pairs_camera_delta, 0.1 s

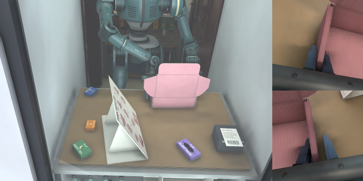R 79 40 1584, -9 100 1, -98 -8 -18, 26. L 320 31 1610, 0 100 6, -100 0 -9, 9. Base. Camera 1769, 4 -82 -57

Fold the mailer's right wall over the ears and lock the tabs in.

R: position x=-6 y=+4 z=+1 rotation rx=-0.5 ry=-0.7 rz=+2.2 grip=-2 | L: position x=+0 y=+14 z=+14 rotation rx=+1.5 ry=-0.5 rz=-0.1 grip=-9 | base forward=+0 left=+0 turn_left=+0.0
